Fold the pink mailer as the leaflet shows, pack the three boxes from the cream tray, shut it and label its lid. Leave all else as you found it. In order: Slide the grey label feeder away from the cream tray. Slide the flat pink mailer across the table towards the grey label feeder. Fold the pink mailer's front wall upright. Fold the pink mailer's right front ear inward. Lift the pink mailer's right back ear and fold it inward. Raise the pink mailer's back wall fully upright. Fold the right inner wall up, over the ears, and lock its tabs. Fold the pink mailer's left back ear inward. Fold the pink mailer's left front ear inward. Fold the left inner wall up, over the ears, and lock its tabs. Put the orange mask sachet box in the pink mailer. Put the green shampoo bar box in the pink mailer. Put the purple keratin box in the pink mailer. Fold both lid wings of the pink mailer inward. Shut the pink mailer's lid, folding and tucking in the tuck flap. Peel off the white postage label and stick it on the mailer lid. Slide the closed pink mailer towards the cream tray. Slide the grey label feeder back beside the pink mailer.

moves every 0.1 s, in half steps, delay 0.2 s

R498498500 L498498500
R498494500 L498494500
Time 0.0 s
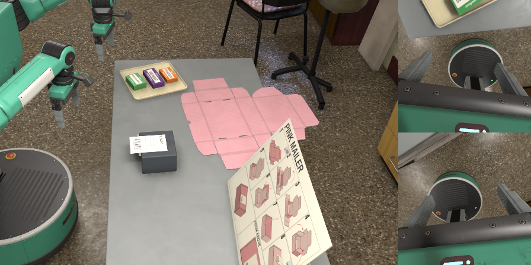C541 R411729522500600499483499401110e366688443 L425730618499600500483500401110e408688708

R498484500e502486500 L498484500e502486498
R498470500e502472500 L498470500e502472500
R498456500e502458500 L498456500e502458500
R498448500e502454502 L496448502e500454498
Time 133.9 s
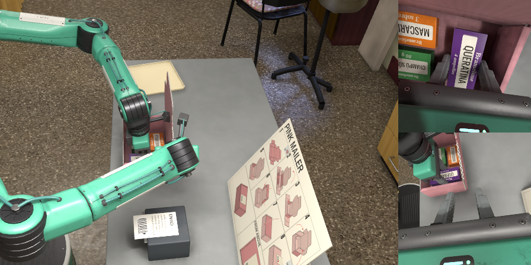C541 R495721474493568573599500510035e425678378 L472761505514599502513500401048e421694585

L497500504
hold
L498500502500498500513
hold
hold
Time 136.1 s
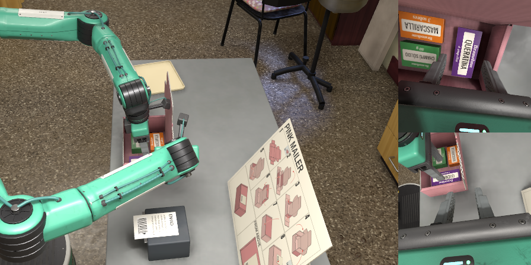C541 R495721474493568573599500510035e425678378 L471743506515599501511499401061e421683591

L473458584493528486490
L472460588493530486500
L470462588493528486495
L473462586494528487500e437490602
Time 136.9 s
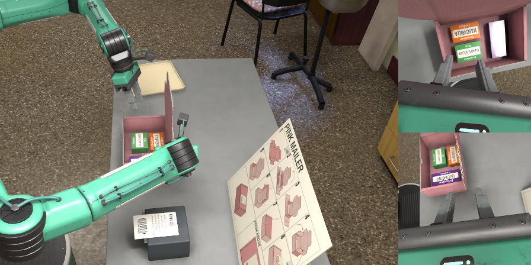C541 R495721474493568573599500510035e425678378 L462725540530594483472492404040e399678632

L522486553487546483500
L533492547485554481500
L540496543484558480500
L541498539485558481500
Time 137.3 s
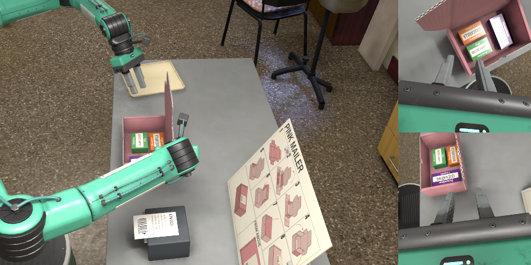C541 R495721474493568573599500510035e425678378 L465722551533588465444488418037e387682643

L542498537485556481500
L540498536486554479500
L538498536484554478500
L538498536485556481500
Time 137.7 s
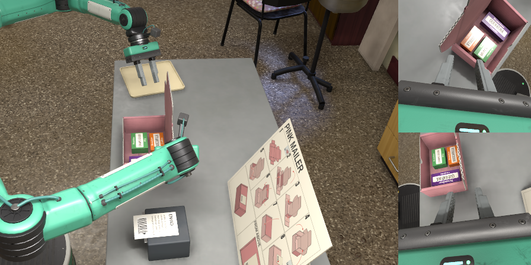C541 R495721474493568573599500510035e425678378 L474722560525578443414490449037e385690644

L534498533485552481500e535518466
L520498520490534488500e525510474
hold
hold
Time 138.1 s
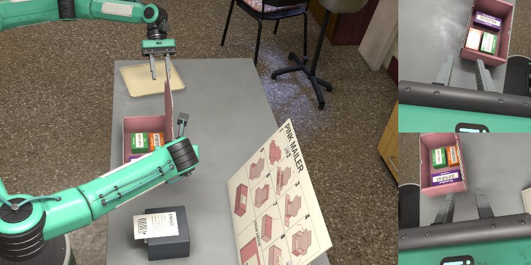C541 R495721474493568573599500510035e425678378 L482722567510568428401499485037e390695639

hold
hold
hold
hold
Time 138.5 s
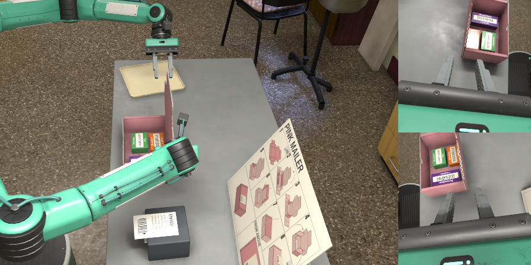C541 R495721474493568573599500510035e425678378 L482722567509568427401500487037e390695639

L500500500
hold
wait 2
R497512514 L497512485
R495526527500498500500 L500524469500500498497
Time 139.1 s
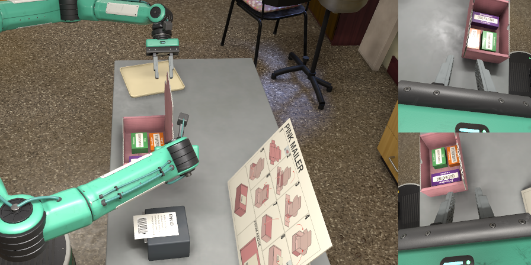C541 R495721474493568573599500510035e425678378 L482722567509568427401500487037e390695639

R493534535 L502532460
R495532534498498500497 L502530460500500500497
R495530534498498500500 L500530461
R494528531500498500500 L501526464
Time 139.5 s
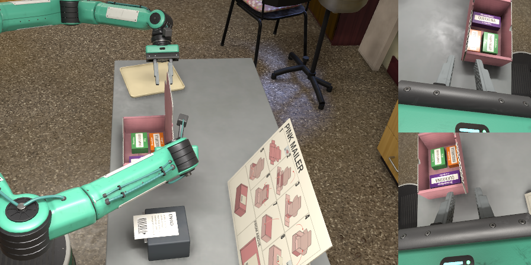C541 R495726479492568573599500511035e427681381 L483727561510568427401500487033e392698636

R494518521 L500516478
L500506492
L496498499
L496498501500500500497
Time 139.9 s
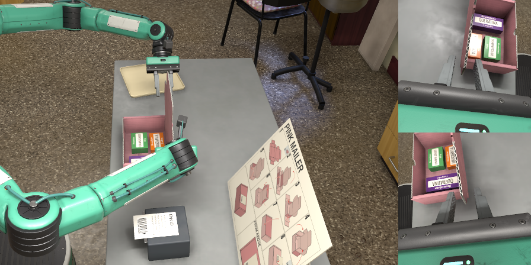C541 R494732485491568572599500512032e429683384 L483732555509568427401500487033e394700633

R498498500500500500497 L498498502
R500498500500500500488 L500498500500500500491
hold
R498498502
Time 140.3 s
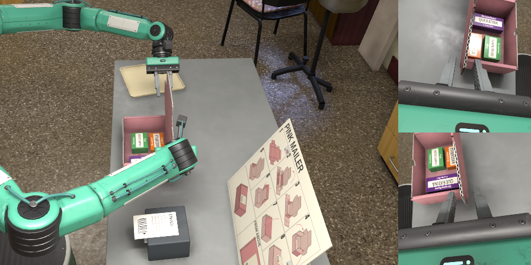C541 R494731485491568572599500512020e429683384 L483732555509568427401500487021e394701633

R496498501500500500491 L496498501500500500490
hold
L498498500
R498498500500500500489 L498498500500500498490
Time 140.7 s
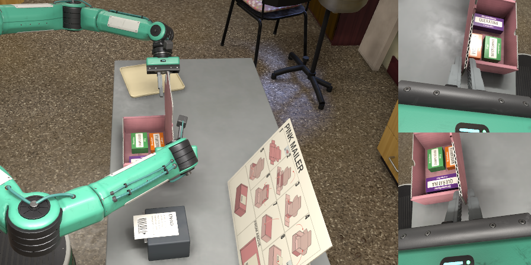C541 R494731485491568572599500512011e429683384 L483732555509568427401500487011e394701634

hold
hold
hold
hold
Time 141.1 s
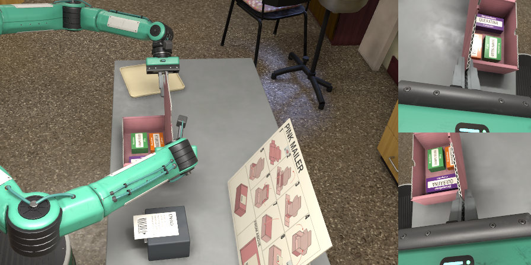C541 R494731485491568572599500513002e429683384 L483732555509568427401500487002e394701634

R492500500500522498500e487488483 L492498498500480498500e482494519
R484500501498544498500 L485500495501458496500e459492541
R475502501499554496500 L477500493501448494500e452490546
R475502501499552496500 L477500493501448496500e460486539
R481502504498548498500 L483500493499450496500
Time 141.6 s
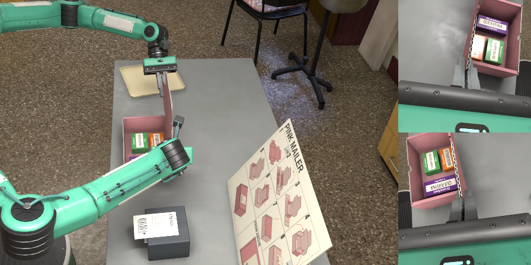C541 R492731485507568573600498493002e424679377 L481732554524568431405501468002e387699640

R485504505498546500500 L485500491498454498500
R485504505498544502500e500468500 L487500491498456498500
R484504507498542502500e502502500 L488500489498458498500
R484504507498542502500e504534503 L488500489498458500500e502504498
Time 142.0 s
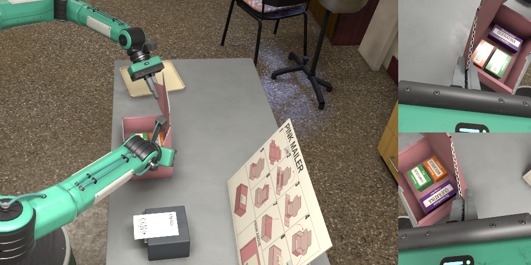C541 R488731486534566567591496459002e420672373 L478732553549567444422503437002e381696645

R486506507500548502500e510550510 L489502485498454498500e509530485
R488506510500552502500 L489502484498450498500e517542475
R489506512500554502500 L491502484496448497500
R489506512500554502500 L493502484496448497500
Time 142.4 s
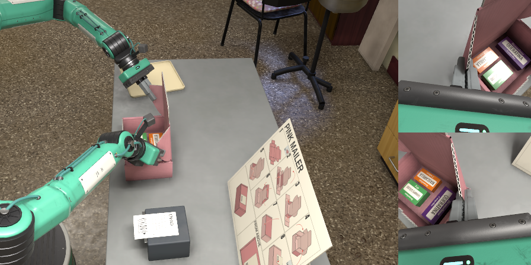C541 R485731487555564554573496431002e421680374 L475732550566565462448504415002e383700643

R491506513500552502500 L495502483496448497500
R493506513502552502500 L495502483496448497500
R493506515502554502500 L497502483495448497500e548534434
R493506515502552498500 L497504483495450495500e543532435
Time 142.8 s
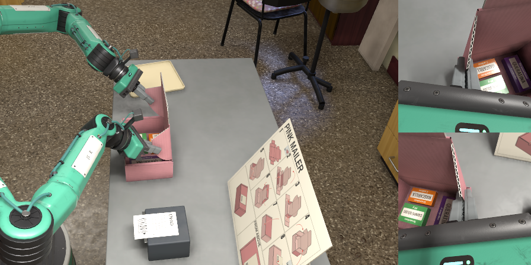C541 R483731490572562531541498409002e429687384 L474732547577563489484502401002e391709633

R490512510504540491500 L493508486497462485500e527532448
R485516503504526478500 L487514491499476475500
R480522498505512466500e502540521 L480520496502490462500
R481528494502502458500e493544507 L478526500505500454500
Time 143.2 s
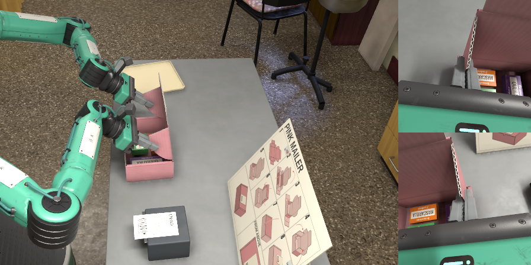C541 R481732493583555509510501401002e435695397 L473733543582556513516500401002e397716622

R481530492501496453500e487546502 L477530502508504451500
R483528493500496457500e489542506 L479530502507506454500
R489518496499500475500e495526505 L485520501502504472500
R496508497497502493500
